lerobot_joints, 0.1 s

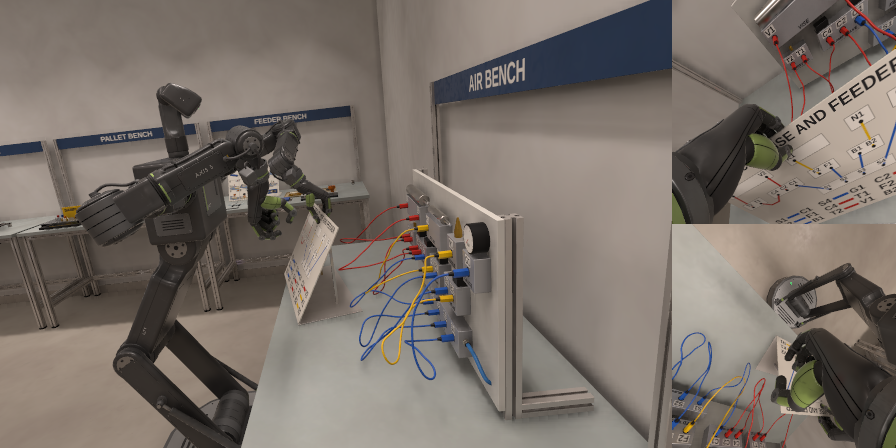R joints 90 88 -67 116 112 -96 -152, 375 -364 321, 67 28 -69, -73 11 -67, 15, tips 17 26 107, 17 68 108, 6 44 74, -10 40 66, -21 39 60. L joints 111 13 -106 112 -108 84 -68, 436 -6 245, -3 0 -100, -98 -19 3, 0, tips 15 -42 123, 23 -55 124, 3 -54 125, -13 -56 122, -27 -64 109. Torso joints 460. Base. Camera 499 -1271 554, -1 97 -25, 99 -2 -11
{"right_j1.pos": 89.5, "right_j2.pos": 87.7, "right_j3.pos": -66.8, "right_j4.pos": 116.4, "right_j5.pos": 112.1, "right_j6.pos": -96.4, "right_j7.pos": -152.2, "right_grip.pos": 15, "right_thumb_x.pos": 17.2, "right_thumb_y.pos": 26.2, "right_thumb_z.pos": 106.5, "right_index_x.pos": 17.2, "right_index_y.pos": 67.8, "right_index_z.pos": 107.7, "right_middle_x.pos": 6.4, "right_middle_y.pos": 43.5, "right_middle_z.pos": 74.4, "right_ring_x.pos": -9.5, "right_ring_y.pos": 40.1, "right_ring_z.pos": 65.9, "right_little_x.pos": -21.2, "right_little_y.pos": 39.1, "right_little_z.pos": 59.7, "left_j1.pos": 111.2, "left_j2.pos": 13.3, "left_j3.pos": -106.0, "left_j4.pos": 112.4, "left_j5.pos": -108.4, "left_j6.pos": 84.2, "left_j7.pos": -68.5, "left_grip.pos": 0, "left_thumb_x.pos": 15.4, "left_thumb_y.pos": -42.1, "left_thumb_z.pos": 122.7, "left_index_x.pos": 22.7, "left_index_y.pos": -55.1, "left_index_z.pos": 123.5, "left_middle_x.pos": 3.4, "left_middle_y.pos": -54.2, "left_middle_z.pos": 125.4, "left_ring_x.pos": -13.0, "left_ring_y.pos": -56.0, "left_ring_z.pos": 122.0, "left_little_x.pos": -27.2, "left_little_y.pos": -64.3, "left_little_z.pos": 109.2, "t1.pos": 460.0, "forward.pos": 0.0, "left.pos": 0.0, "turn_left.pos": 0.0}

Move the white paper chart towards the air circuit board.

{"right_j1.pos": 89.6, "right_j2.pos": 87.8, "right_j3.pos": -66.8, "right_j4.pos": 116.5, "right_j5.pos": 112.1, "right_j6.pos": -96.4, "right_j7.pos": -152.2, "right_grip.pos": 15, "right_thumb_x.pos": 17.1, "right_thumb_y.pos": 26.0, "right_thumb_z.pos": 106.7, "right_index_x.pos": 17.4, "right_index_y.pos": 67.9, "right_index_z.pos": 107.8, "right_middle_x.pos": 6.4, "right_middle_y.pos": 43.6, "right_middle_z.pos": 74.5, "right_ring_x.pos": -9.6, "right_ring_y.pos": 40.0, "right_ring_z.pos": 65.9, "right_little_x.pos": -20.9, "right_little_y.pos": 39.1, "right_little_z.pos": 59.8, "left_j1.pos": 112.6, "left_j2.pos": 12.4, "left_j3.pos": -104.4, "left_j4.pos": 115.1, "left_j5.pos": -106.6, "left_j6.pos": 86.5, "left_j7.pos": -65.5, "left_grip.pos": 0, "left_thumb_x.pos": 20.1, "left_thumb_y.pos": -74.3, "left_thumb_z.pos": 104.0, "left_index_x.pos": 20.1, "left_index_y.pos": -39.2, "left_index_z.pos": 115.9, "left_middle_x.pos": 4.8, "left_middle_y.pos": -40.9, "left_middle_z.pos": 118.4, "left_ring_x.pos": -12.0, "left_ring_y.pos": -48.5, "left_ring_z.pos": 119.0, "left_little_x.pos": -27.3, "left_little_y.pos": -63.6, "left_little_z.pos": 108.4, "t1.pos": 460.1, "forward.pos": 0.1, "left.pos": 0.1, "turn_left.pos": 0.0}
